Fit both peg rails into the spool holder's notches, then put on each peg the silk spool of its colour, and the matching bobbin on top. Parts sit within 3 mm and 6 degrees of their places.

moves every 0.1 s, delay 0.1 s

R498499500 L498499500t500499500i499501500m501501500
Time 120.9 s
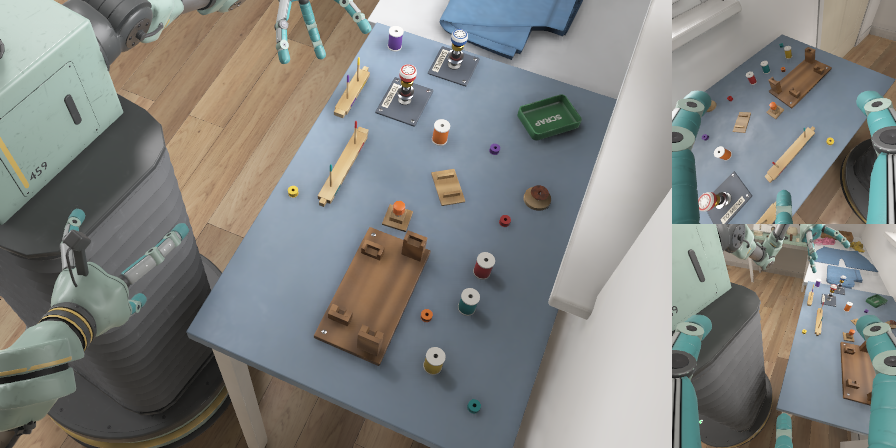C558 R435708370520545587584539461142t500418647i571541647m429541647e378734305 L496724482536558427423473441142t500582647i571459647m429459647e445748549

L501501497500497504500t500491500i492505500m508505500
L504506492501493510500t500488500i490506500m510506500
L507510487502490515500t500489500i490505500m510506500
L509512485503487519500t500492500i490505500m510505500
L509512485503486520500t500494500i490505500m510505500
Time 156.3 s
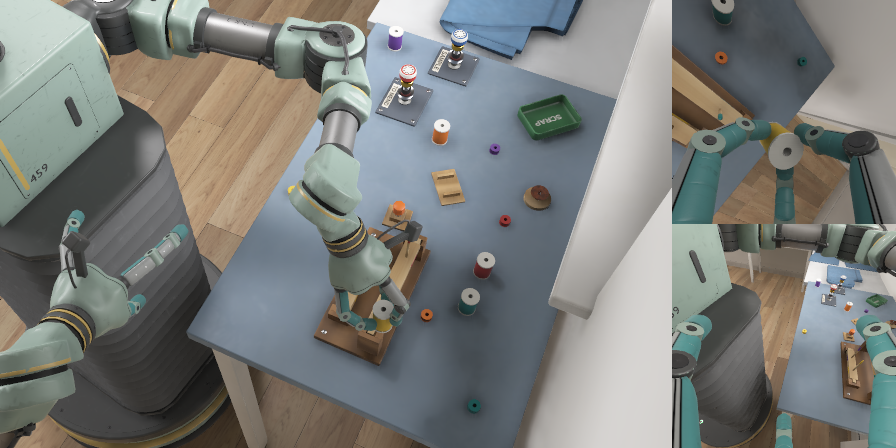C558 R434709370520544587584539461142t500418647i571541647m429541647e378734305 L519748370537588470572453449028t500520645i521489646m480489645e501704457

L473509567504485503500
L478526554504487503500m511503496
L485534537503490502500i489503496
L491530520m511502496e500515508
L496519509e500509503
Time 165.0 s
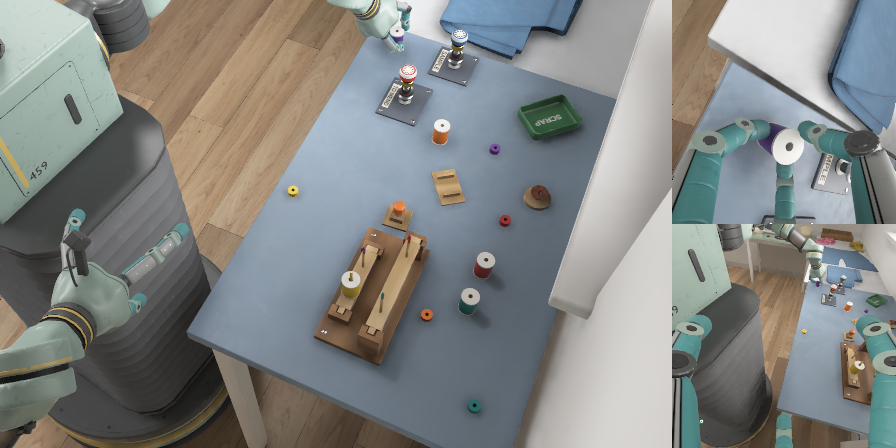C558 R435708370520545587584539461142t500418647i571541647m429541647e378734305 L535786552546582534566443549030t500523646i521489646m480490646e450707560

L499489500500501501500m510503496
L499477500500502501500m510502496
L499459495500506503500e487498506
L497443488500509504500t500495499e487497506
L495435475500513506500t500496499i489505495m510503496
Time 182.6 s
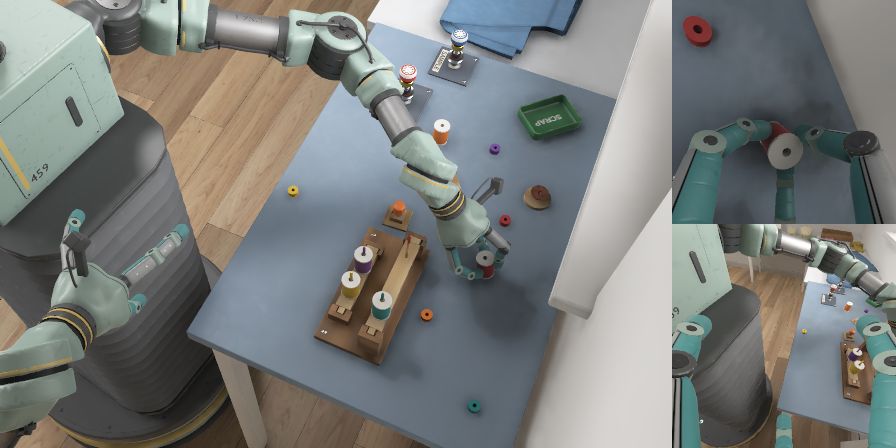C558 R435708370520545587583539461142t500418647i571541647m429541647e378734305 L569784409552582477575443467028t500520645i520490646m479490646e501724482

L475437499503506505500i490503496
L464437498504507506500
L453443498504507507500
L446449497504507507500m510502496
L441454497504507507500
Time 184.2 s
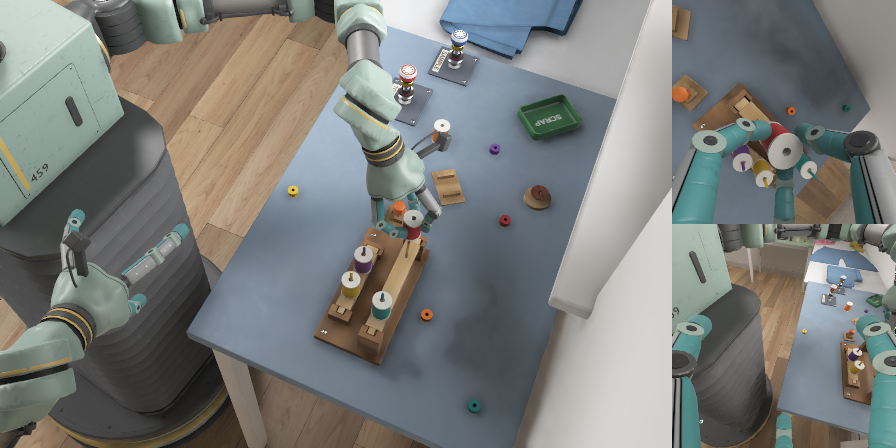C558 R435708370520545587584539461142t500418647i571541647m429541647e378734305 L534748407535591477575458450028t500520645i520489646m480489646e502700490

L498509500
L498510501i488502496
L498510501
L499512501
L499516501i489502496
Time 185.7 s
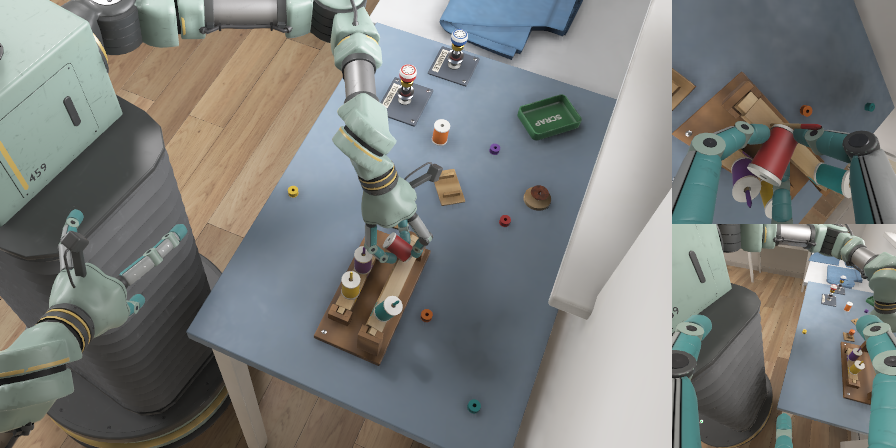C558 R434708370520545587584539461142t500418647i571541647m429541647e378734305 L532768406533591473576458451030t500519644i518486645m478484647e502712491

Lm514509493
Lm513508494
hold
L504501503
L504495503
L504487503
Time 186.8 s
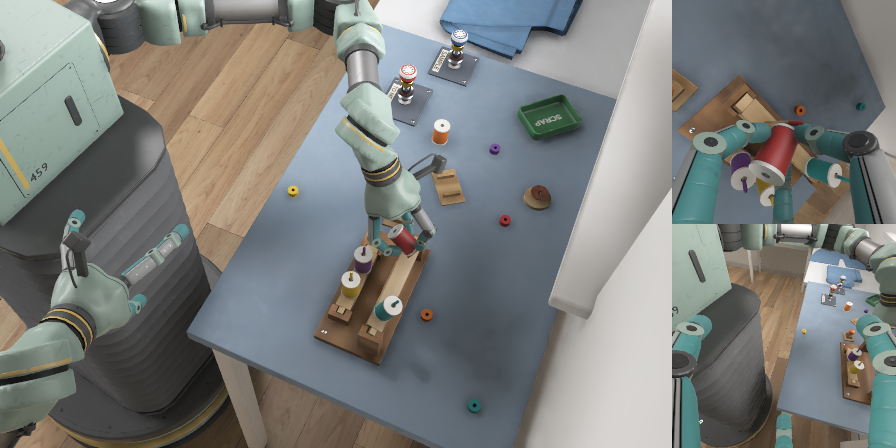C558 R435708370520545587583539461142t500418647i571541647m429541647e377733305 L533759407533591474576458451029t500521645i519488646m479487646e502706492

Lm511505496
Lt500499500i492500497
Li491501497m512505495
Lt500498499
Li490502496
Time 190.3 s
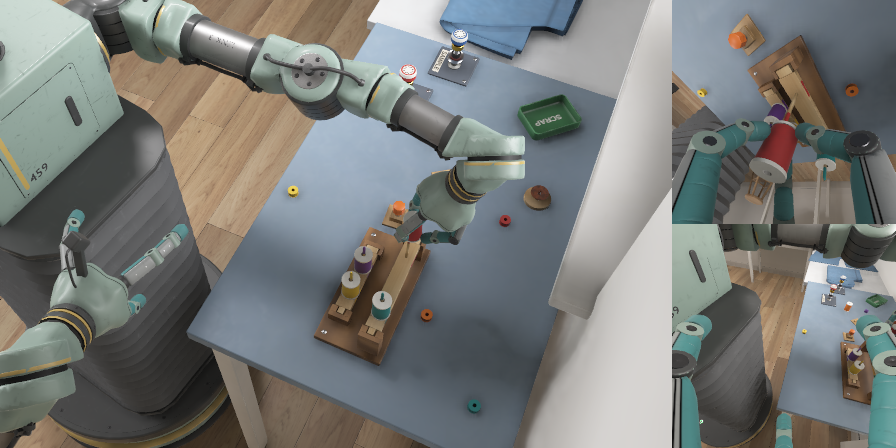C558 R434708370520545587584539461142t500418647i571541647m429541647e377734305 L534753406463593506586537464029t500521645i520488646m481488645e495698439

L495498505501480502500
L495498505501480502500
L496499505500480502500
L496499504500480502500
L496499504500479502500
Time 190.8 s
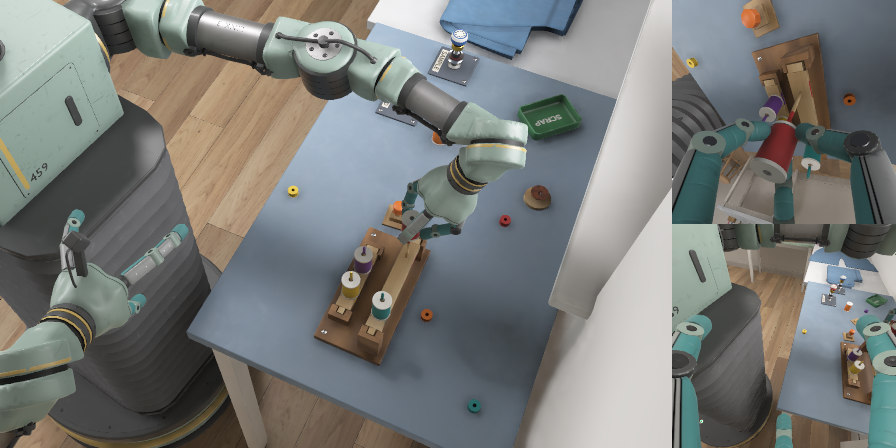C558 R434708370520545587584539461142t500418647i571541647m429541647e377734305 L534753407460592497591539488029t500521645i520488646m481488645e499697450

L496498504500480502500
L496498503500485502500
hold
L497499502
hold
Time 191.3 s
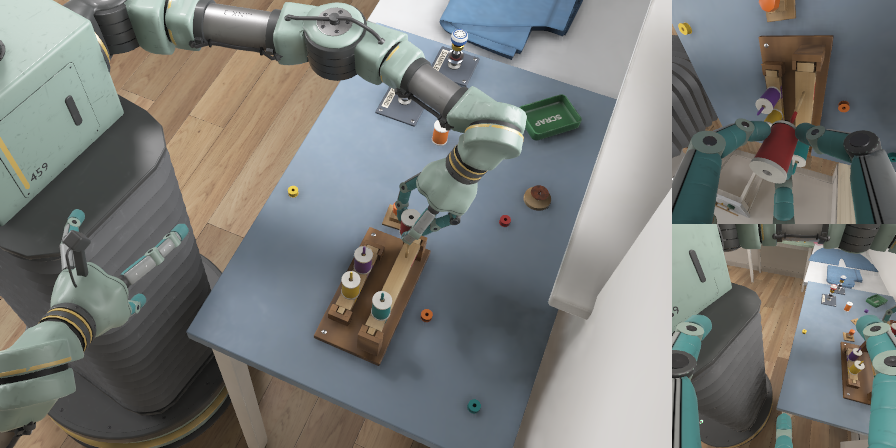C558 R435708370520545587584539461142t500418647i571541647m429541647e377734305 L533752408459591489591541507029t500521645i520488646m481488645e501698457

Li488505494
hold
Li488504495
hold
L496499502
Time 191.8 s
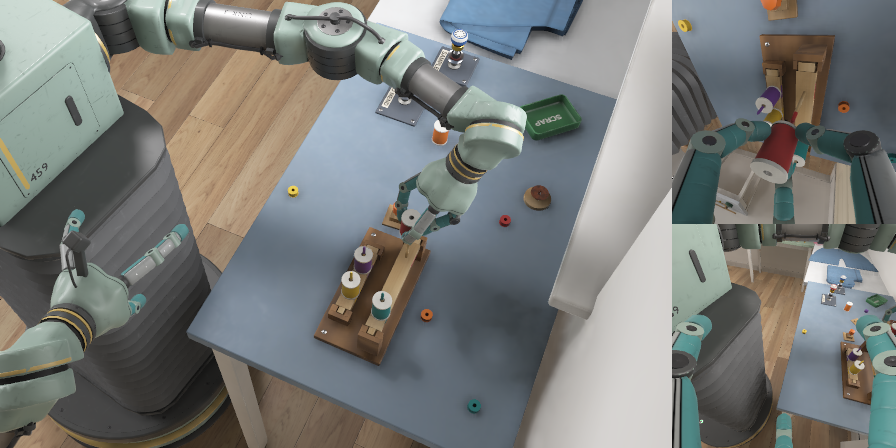C558 R435708370520545587584539461142t500418647i571541647m429541647e377734305 L533753408459591489591542507028t500521645i520489645m481488645e501698458

hold
L495500502
hold
hold
hold
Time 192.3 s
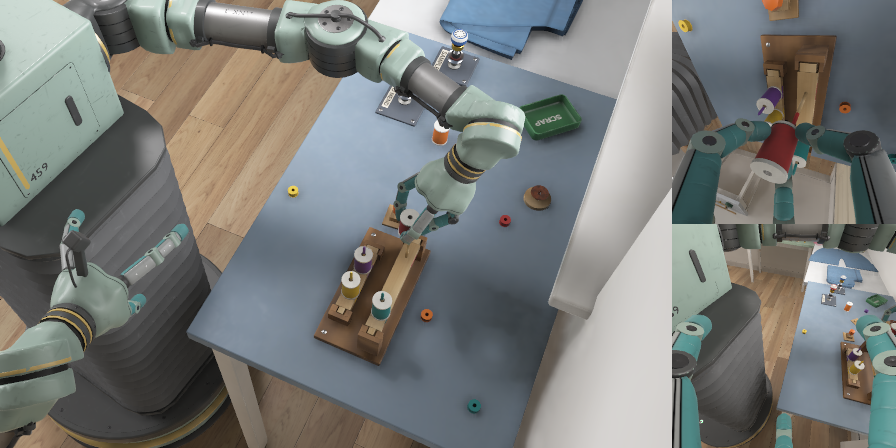C558 R434708370520545587584539461142t500418647i571541647m429541647e377734305 L533753408459591489591542507028t500521645i520489645m481488645e501698459

hold
L500500500499500500500
L501501500
L501503499
L500504500499500499500
L499504501
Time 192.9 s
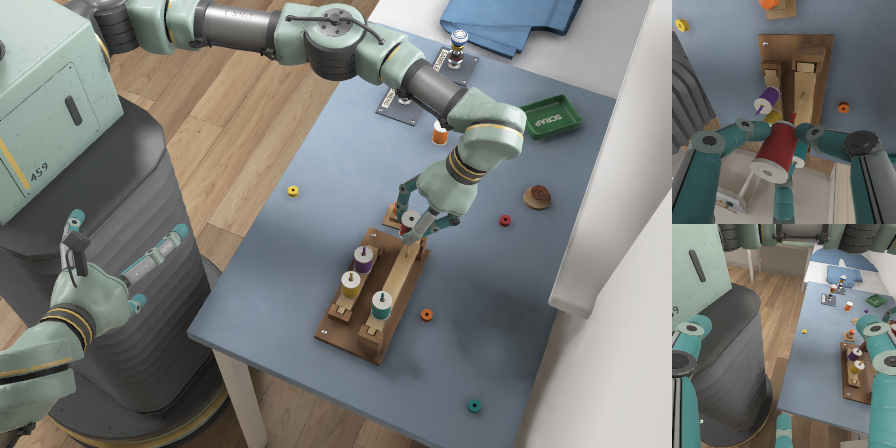C558 R435708370520545587584539461142t500418647i571541647m429541647e377734305 L534754407459590488590542507028t500521645i520489645m481488645e501699458

L498504501
L498503502
L498504501
L498504501
L497504501
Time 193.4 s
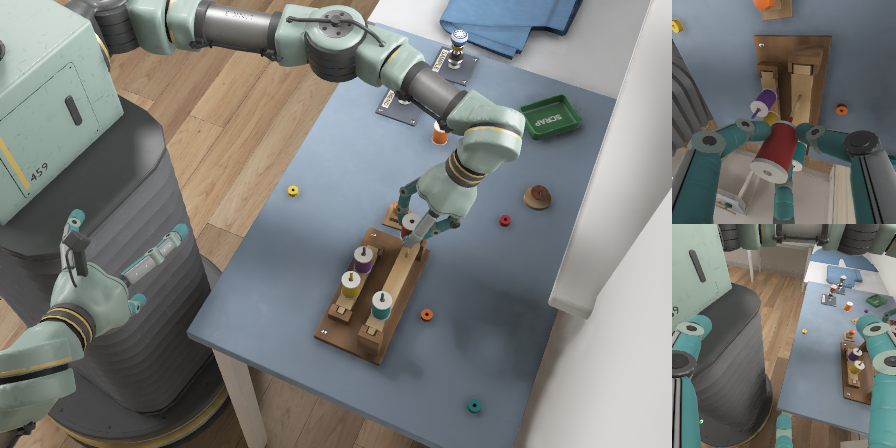C558 R434708370520545587584539461142t500418647i571541647m429541647e377734305 L534756407460591488591541507028t500521645i520489645m481488645e501700458

L497505501
L497507502
L497511502
L497516501
L498522501
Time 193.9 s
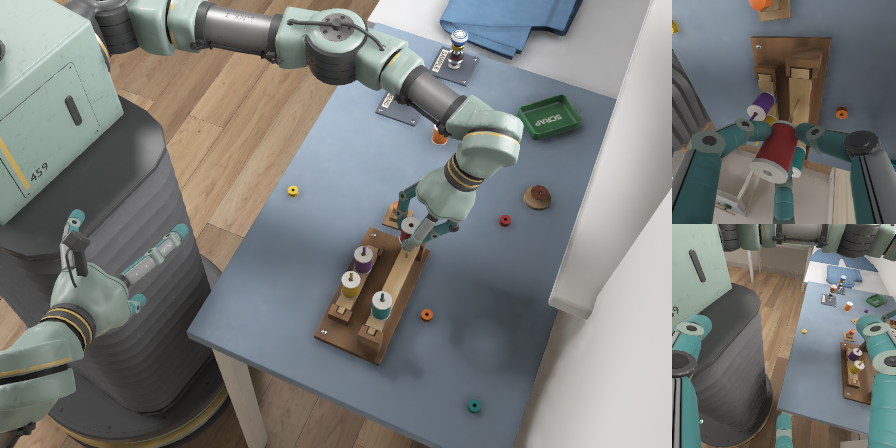C558 R434708370520545587584539461142t500418647i571541647m429541647e377734305 L534759407460591488591541507028t500521645i520489645m481488645e501701458

L498526501
L498527501
L497525501
L497521502
L497516501
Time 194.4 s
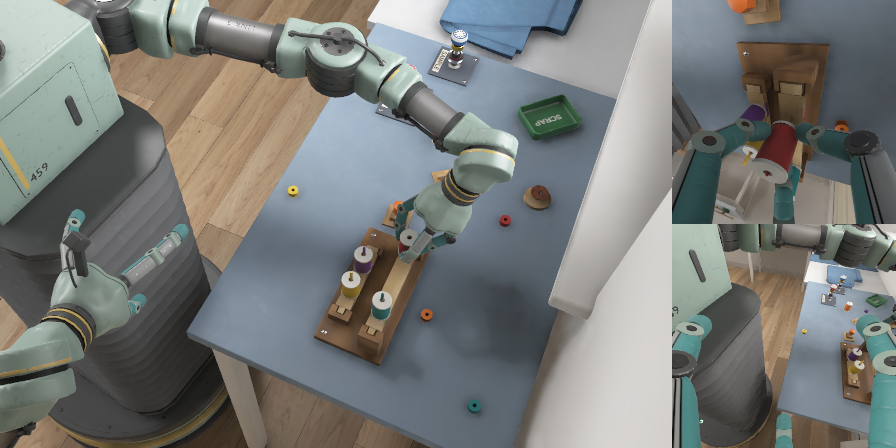C558 R435708370520545587584539461142t500418647i571541647m429541647e377734305 L534769407460591488591541507028t500521645i520489645m481488645e501707457

L497510501
L498506501
hold
hold
hold
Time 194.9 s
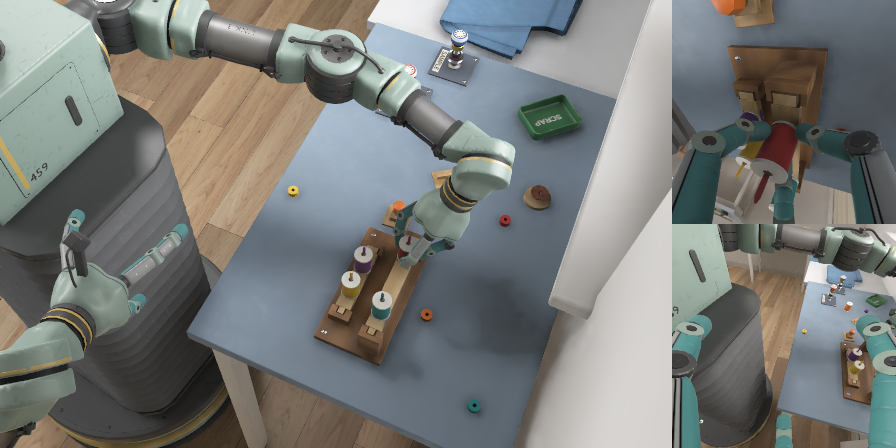C558 R434708370520545587584539461142t500418647i571541647m429541647e377734305 L534773407460591488591541507028t500521645i520489645m481488645e500710456

hold
Lt500499500i494502498m505501499
L497497501t500501500i499500500m501500500
Lt500502500i501499500m499499500
L497494501t500503500i502499500m498498500
L497484502t500504500i503498500m497498500
L498471503t500509500i507496500m493496500
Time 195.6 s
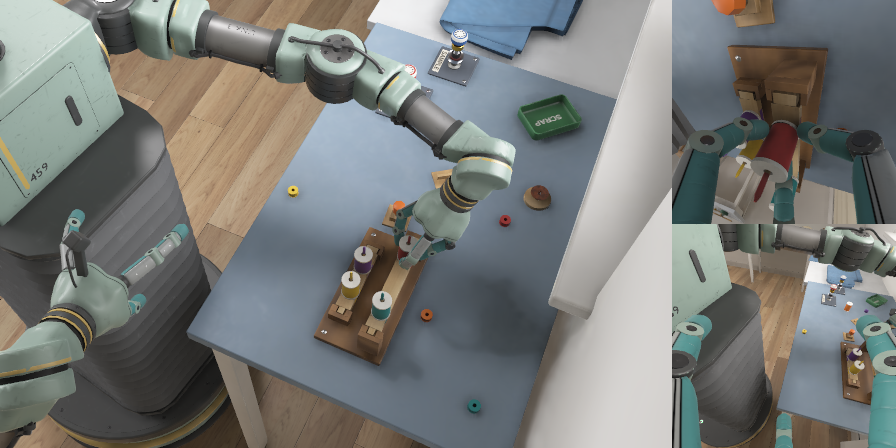C558 R435708370520545587584539461142t500418647i571541647m429541647e377734305 L534772407460591488591541507034t500524645i523487646m478487646e501709456

L501454507500500495500t500509501m492496501
L505443514500501490500t500508501i505496501
L515446529501502485500i503498501
L524459544501502481500m498499500
L533480555501502479500
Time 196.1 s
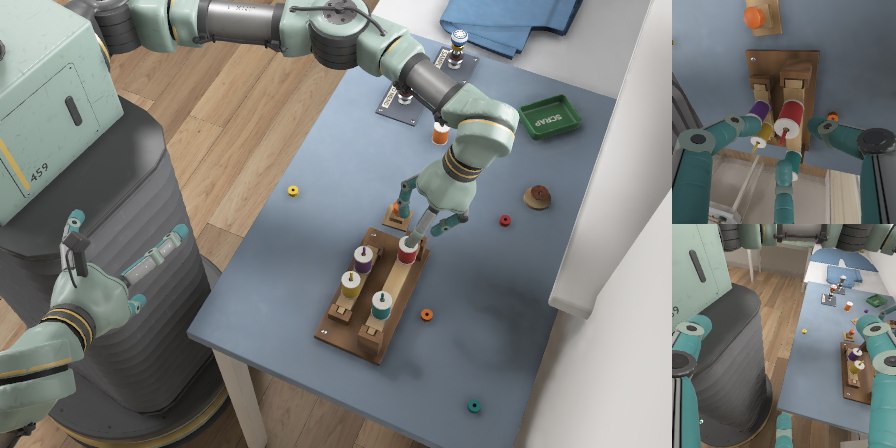C558 R434708370520545587584539461142t500418647i571541647m429541647e377734305 L538754414472595489595529505052t500534646i529483647m471483647e503697469

L537497561501502477500
L539511562501503476500
L538519562502503476500t500501500
L538524561502503475500
L537526560502503475500
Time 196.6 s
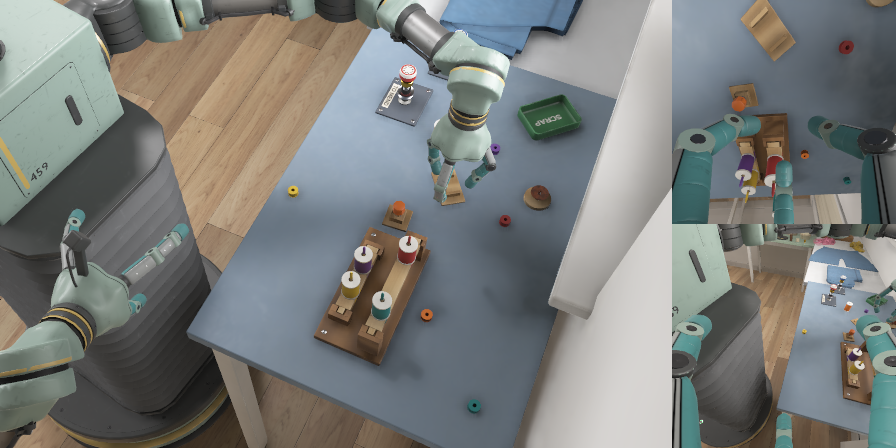C558 R435708370520545587584539461142t500418647i571541647m429541647e377734305 L552756435498600491600502503053t500535646i530483647m470483647e502697487

L537527559502503474500
L537529559503502474500
L537530558503502475500
L537531558503502476500
L536533557503502477500
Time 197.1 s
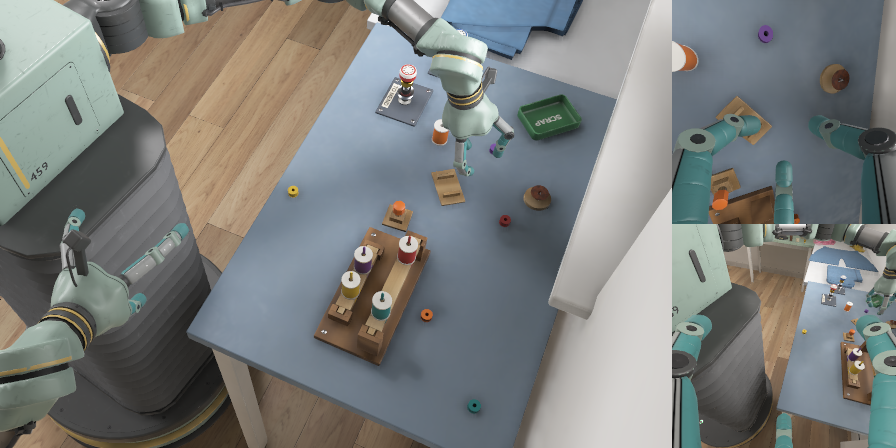C558 R435708370520545587584539461142t500418647i571541647m429541647e377734305 L568768457531595494595469499053t500535646i530483647m470483647e498704507

L535535556503502478500
L531537549503502480500
L525537541503502484500
L516527527502501489500
hold
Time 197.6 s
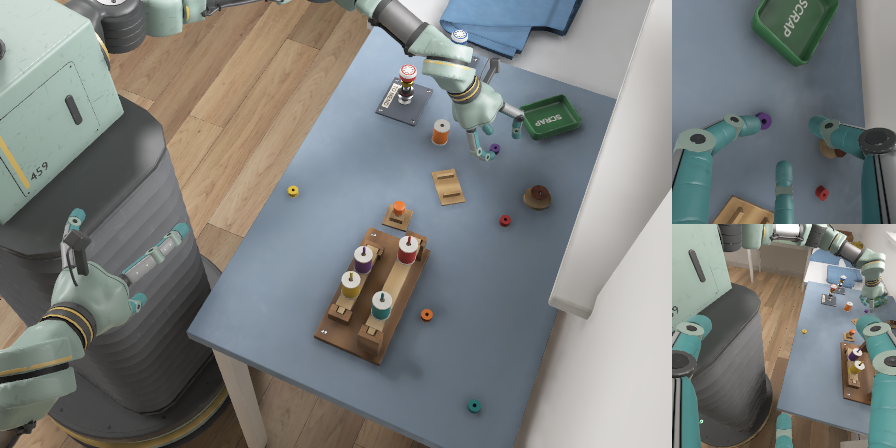C558 R435708370520545587583539461142t500418647i571541647m429541647e377734305 L582783478555583496583445495053t500535646i530483647m470483647e493715518

L502505505
hold
hold
hold
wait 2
L499497499
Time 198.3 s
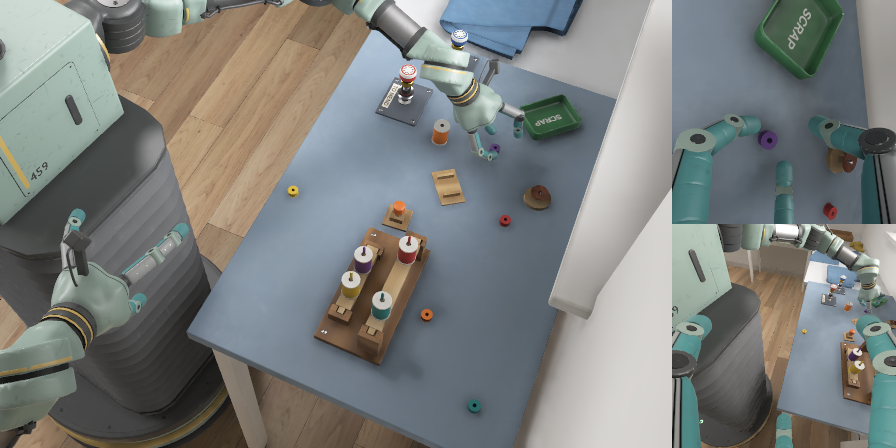C558 R435708370520545587583539461142t500418647i571541647m429541647e377734305 L583785479557582497582443495053t500535646i530483647m470483647e492716518

L500497498
hold
hold
L499497499
hold
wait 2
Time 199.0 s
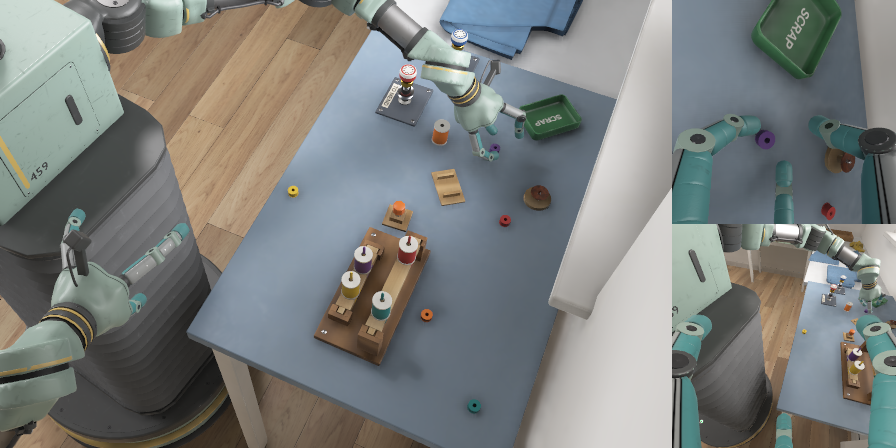C558 R435708370520545587583539461142t500418647i571541647m429541647e377734305 L584784479557582497582443495053t500535646i530483647m470483647e493716518

L498509500t500496500i495503500m504502500
L497517500499501499500t500489500i489506500m510506500
L497518500t500489500i489506500m510506500
Lt500489500i489506500m510506500
Lt500489500i495503499m510506500
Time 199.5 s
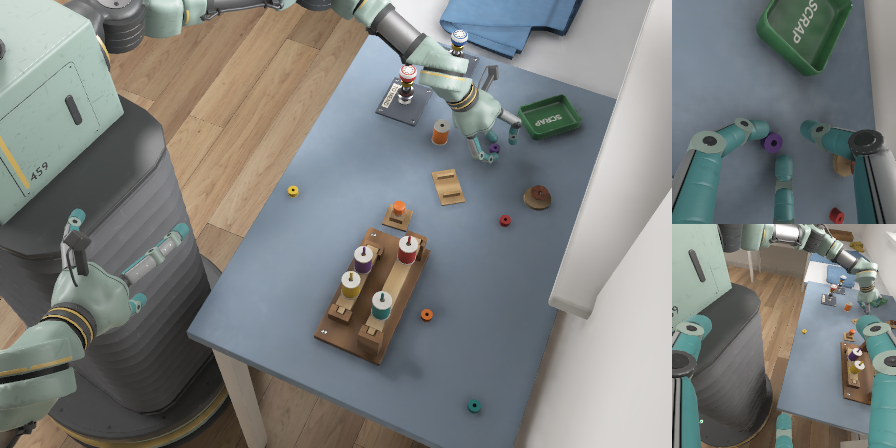C558 R435708370520545587583539461142t500418647i571541647m429541647e377734305 L583789479557582495582442494030t500524646i519489647m479488647e493718517

Lt500496500i495503499m505503500
Lt500495500i496502500m505503500
L498497499t500499500i497502499m503501499
L497490498t500496498i494503497m506503497
L493481494501501500500
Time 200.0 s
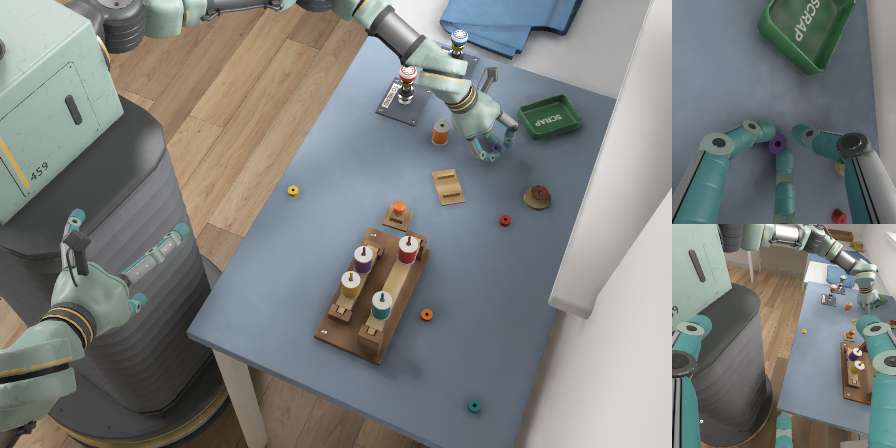C558 R435708370520545587584539461142t500418647i571541647m429541647e377734305 L583789479558582495581442494019t500516646i516492647m484492647e492718517

L481473482501504501500m506502497
L468470468501508502500
L457471457501511503500e498483508
L451473451501513503500e500485504
L449475449501514503500e501487501
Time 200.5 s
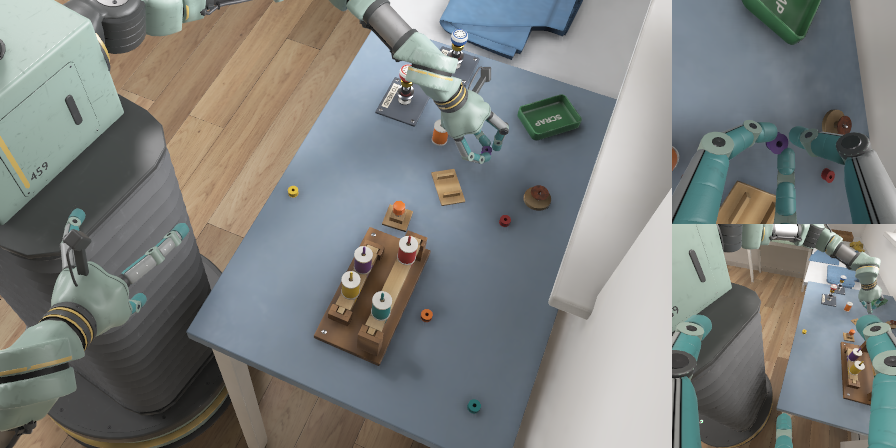C558 R435708370520545587584539461142t500418647i571541647m429541647e377734305 L573780467555583491582444486016t500514644i516493646m484494646e491712521

L448477448501515503500e502490498
L448478447501516502500e503491496
L448479447501517502500e505493492
L447480447500517502500e507492488
L447480447500517502500
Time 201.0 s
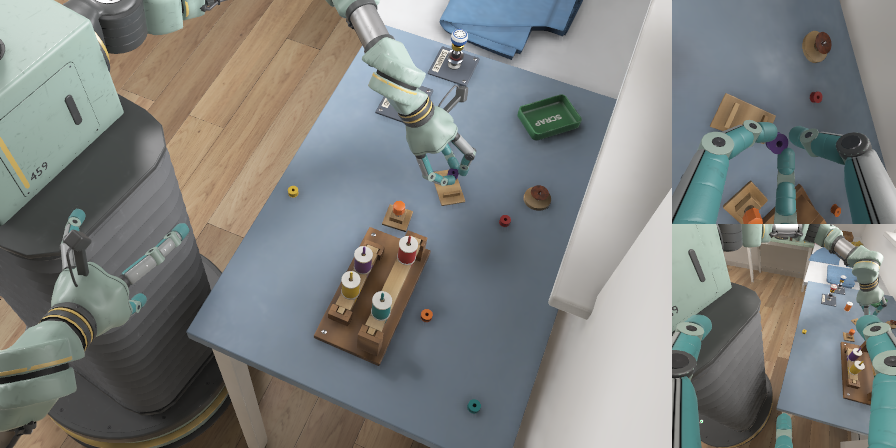C558 R435708370520545587584539461142t500418647i571541647m429541647e377734305 L555772449550584482579446470016t500514644i516493646m484494646e492709521

L447480447500517501500
L448480447500517500500
L448480447500517500500
L448481447499516500500
L447482447499515500500
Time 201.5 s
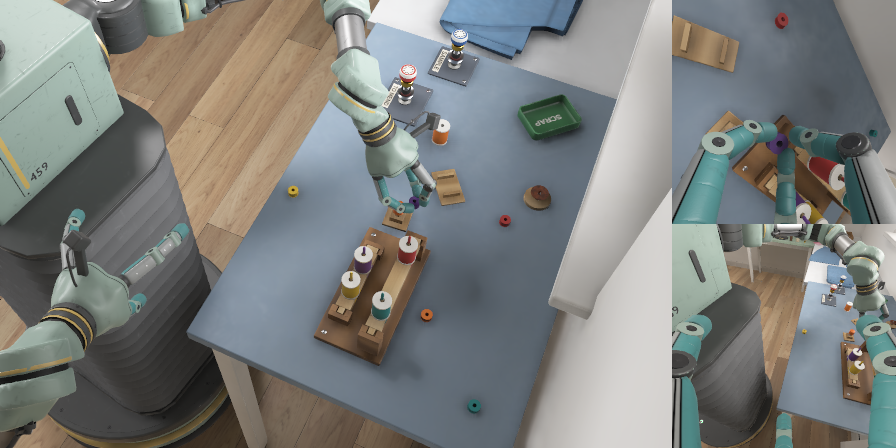C558 R435708370520545587584539461142t500418647i571541647m429541647e378734305 L533765426544585471570447452016t500514644i516493646m484494646e496706512

L448485447499514500500e514493461
L452490452499512500500
L459495459499510499500
L471498472
hold
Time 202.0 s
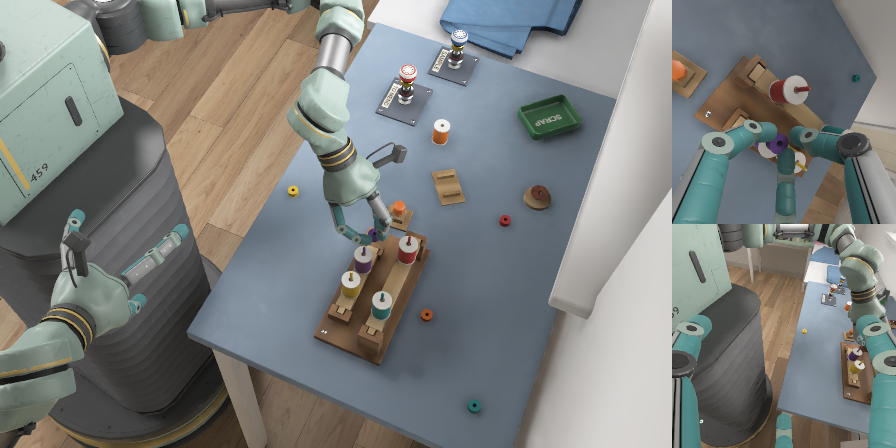C558 R435708370520545587583539461142t500418647i571541647m429541647e378734305 L517761409540584463562446443016t500514644i516493646m484494646e500705501

hold
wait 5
L500499501
hold
hold
L499499501
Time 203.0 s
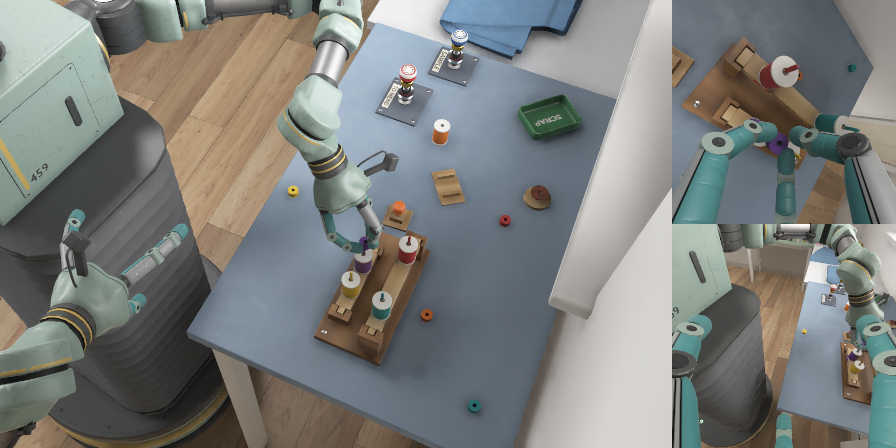C558 R435708370520545587584539461142t500418647i571541647m429541647e378734305 L515762406539584462561446442016t500514644i516493646m484494646e501705498

L499499501
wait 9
L498502501
L498505502
L498508502499500500500
L498509502
L498509501
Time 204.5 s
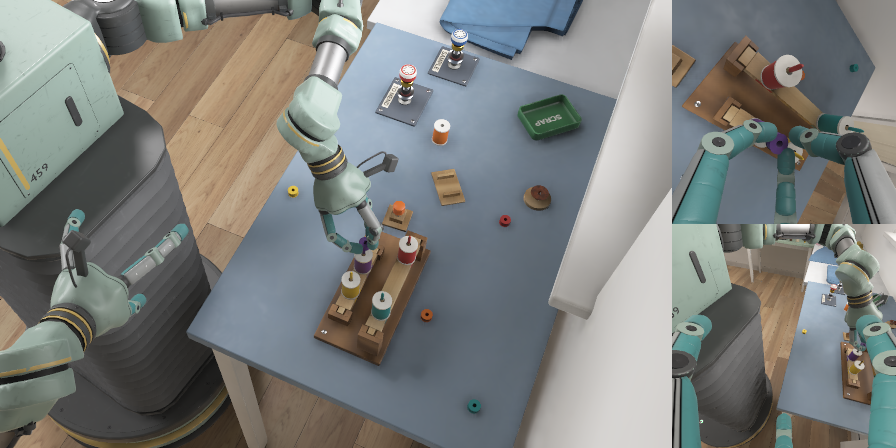C558 R435708370520545587584539461142t500418647i571541647m429541647e378734305 L515763407539584462561446442016t500514644i516493646m484494646e501706498

L499509501
L499511500
L499513500
L499512500
L499510500
